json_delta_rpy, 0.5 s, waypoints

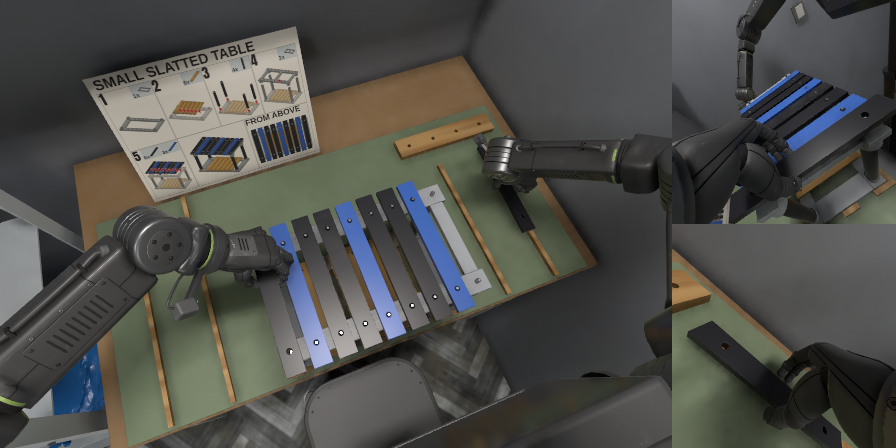R 474 -444 44, 0 0 -100, -5 -100 0, 40, tips 12 13 105, 20 65 106, 5 65 105, -9 34 55, -18 33 50. L 388 138 257, -16 -2 -99, 0 100 -2, 25, tips 13 -20 105, 20 -57 106, 5 -58 105, -9 -36 47, -18 -35 43. Base. Camera 212 102 847, 35 -15 -92, -35 -94 2

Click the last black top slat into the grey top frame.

{"right": {"position": {"x": -0.1, "y": -0.7, "z": -2.7}, "rotation": {"roll": 0.0, "pitch": -0.1, "yaw": 0.0}, "thumb": {"thumb_x": 0.1, "thumb_y": 0.4, "thumb_z": -0.8}, "middle": {"middle_x": -0.2, "middle_y": 0.5, "middle_z": 0.7}, "ring": {"ring_x": 0.1, "ring_y": 0.1, "ring_z": -0.7}, "little": {"little_x": 0.0, "little_y": 0.0, "little_z": -0.3}}, "left": {"position": {"x": 0.1, "y": 1.0, "z": -9.9}, "rotation": {"roll": -6.0, "pitch": 0.1, "yaw": 0.4}, "grip": 0.12, "thumb": {"thumb_x": 3.0, "thumb_y": -20.0, "thumb_z": -6.0}, "index": {"index_x": -2.1, "index_y": 16.4, "index_z": -5.2}, "middle": {"middle_x": -0.1, "middle_y": 3.0, "middle_z": -0.7}, "ring": {"ring_x": 0.3, "ring_y": 0.2, "ring_z": -0.2}, "little": {"little_x": 0.3, "little_y": 0.0, "little_z": -0.1}}, "base": {"forward": 0.2, "left": -0.2, "turn_left": 0.0}}
